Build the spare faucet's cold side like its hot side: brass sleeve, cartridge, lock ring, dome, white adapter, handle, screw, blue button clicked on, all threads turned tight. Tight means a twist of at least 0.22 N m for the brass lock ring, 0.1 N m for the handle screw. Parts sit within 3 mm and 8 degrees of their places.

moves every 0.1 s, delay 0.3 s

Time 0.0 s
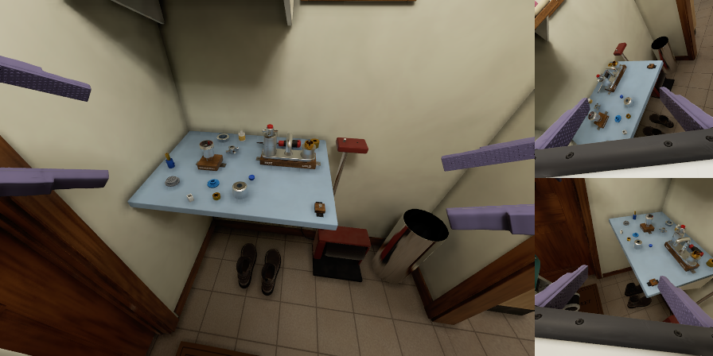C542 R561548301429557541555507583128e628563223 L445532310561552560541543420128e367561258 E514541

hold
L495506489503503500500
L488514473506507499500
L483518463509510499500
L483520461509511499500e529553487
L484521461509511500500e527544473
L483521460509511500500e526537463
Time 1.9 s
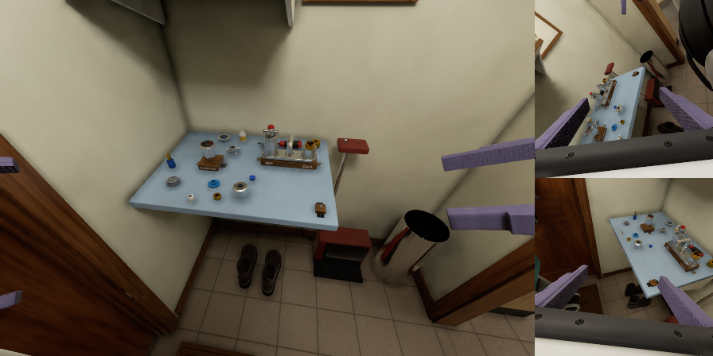C541 R561548301430557542555507583128e628563224 L433545283576538553523560424128e385594243 E514541

B554503558
B559503563
B562503566
B562504567
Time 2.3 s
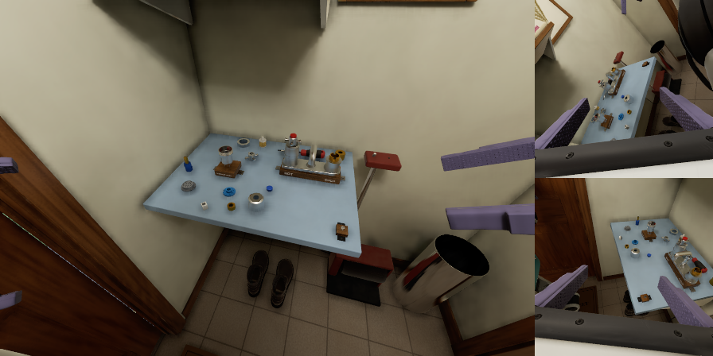C541 R561548301429557542555507583128e628563224 L433545283576538553523560424128e385595243 E514541

R499500500 L499500500 B560504565
B555504560
B548503553
B540502543
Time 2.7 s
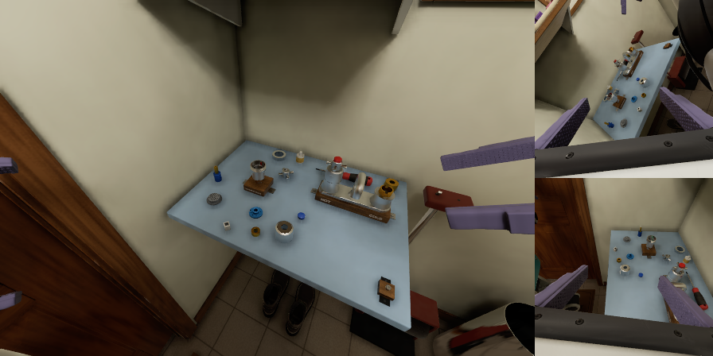C542 R560548301429558541555507584128e628563224 L433545283576538553524560424128e385594242 E514541

B530501532
R501499499 B518500519
R501499498 L500499499 B506500507
L501499499
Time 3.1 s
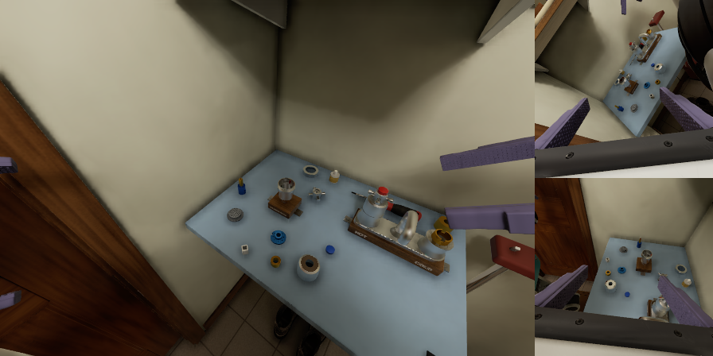C542 R560548301429558541554507584128e628563223 L433545283576538553523560423128e385594242 E514541

hold
R500500500
hold
hold
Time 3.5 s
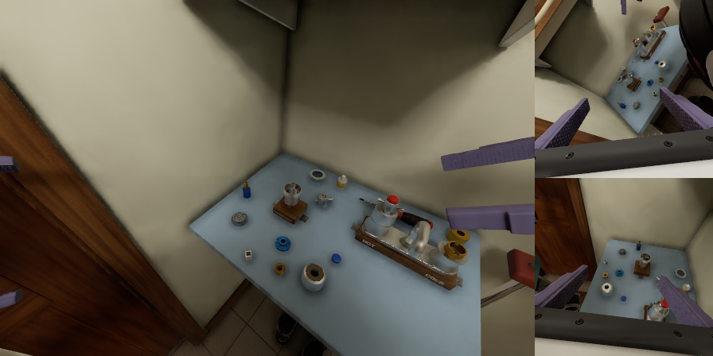C541 R561548301429557541555507584128e628563224 L433545283576538553523560424128e385594243 E514541

hold
E490502
E466505
E432510
E402515
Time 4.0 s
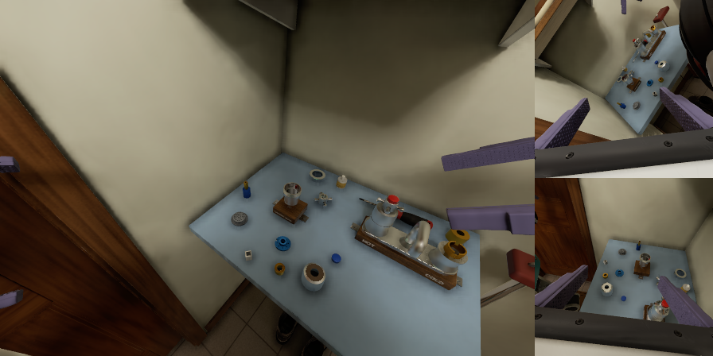C542 R560548301429557541554507584128e628563225 L432545283575538554524560424128e385594242 E513541

E383518
E381519
E396516
E427511
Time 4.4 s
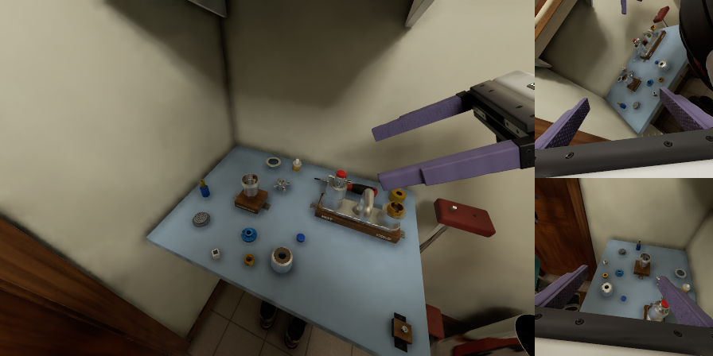C545 R530547319419557513520507598128e621561272 L418544256551538577550560437128e388593201 E492544

hold
hold
hold
hold
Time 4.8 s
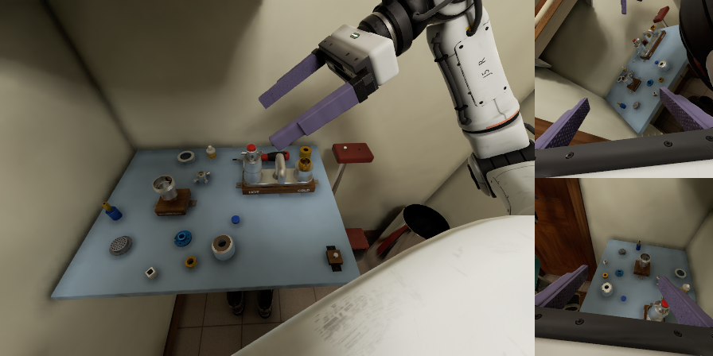C548 R495546325420557482483507598128e597560315 L414543225519538591569560460128e407592163 E471548

hold
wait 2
R493505494501499499460
R485513488501498499460
R478523484501497499460
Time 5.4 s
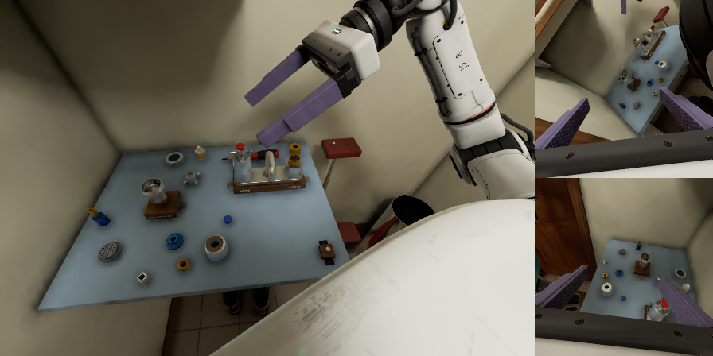C548 R494546325420557481482507598128e596560316 L414543224518538591570560461128e408592162 E470548

R475532482502497499500
R474536480502497499500
R474538479501497499460
R473540479501497499462
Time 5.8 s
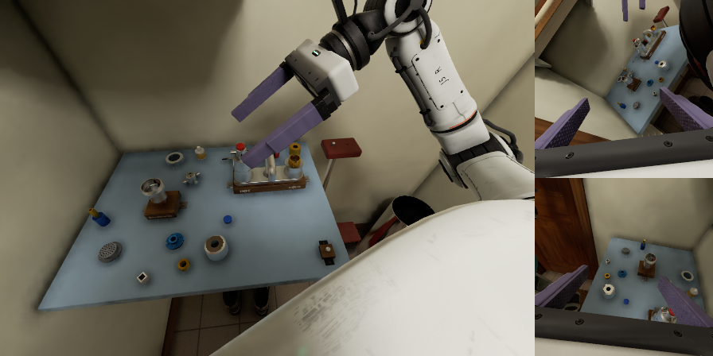C548 R485556319422560479478505597111e592565317 L414543224518538591570560461128e408592162 E470548

R473541479502497499500
R474540480502498499500
R475540480502498499500
R475541481501497498500
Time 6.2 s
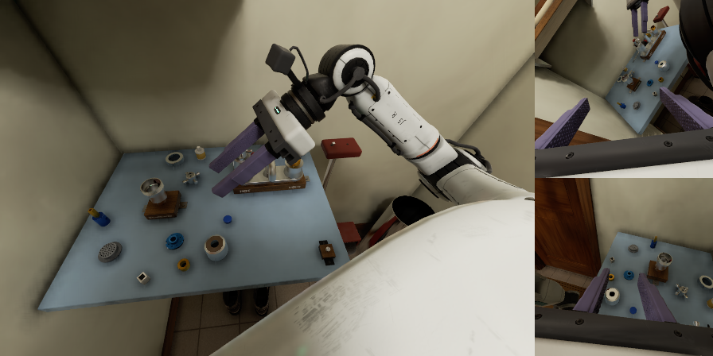C548 R473574309425561477473503596052e586574316 L414543224518538591570560461128e408592162 E470548

R475541481501497498500
R476542482502498499500
R477541483502498499500
R481539486501498499500
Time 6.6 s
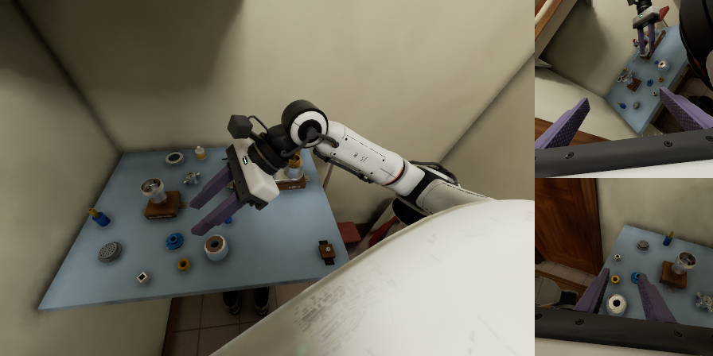C548 R461592301427564475469502595052e577583313 L414543224518538591570560461128e408592162 E470548

R486535489501498500500
R492528493501499500500
R496520497
R499511499
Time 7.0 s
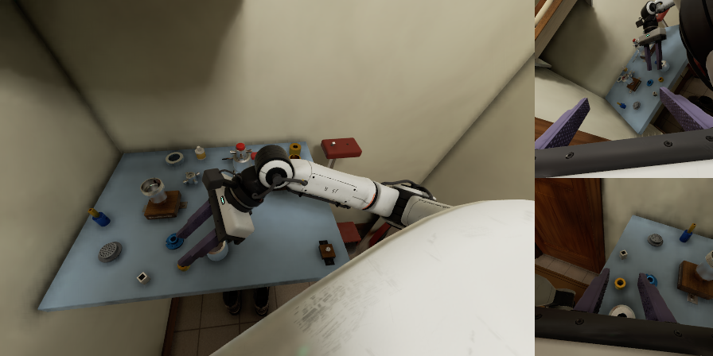C548 R452611294429565474465500594052e571591308 L414543224518538591570560461128e408592162 E470548

R500503500
R500500501500500499500
R500500501
hold
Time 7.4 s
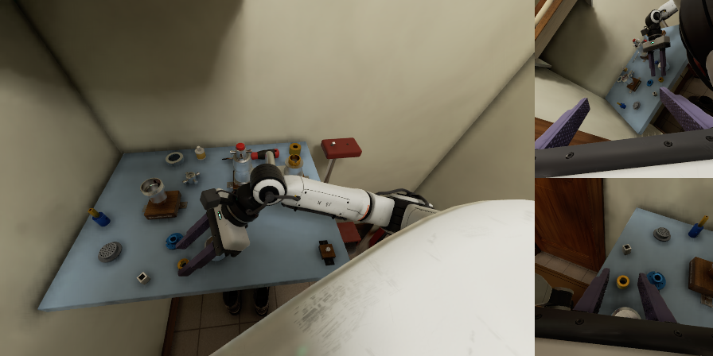C548 R451615293429565474466500594052e571592306 L414543224518538591570560461128e408592162 E470548

R500501500
R495505498
R491511497500500500461
R493512498
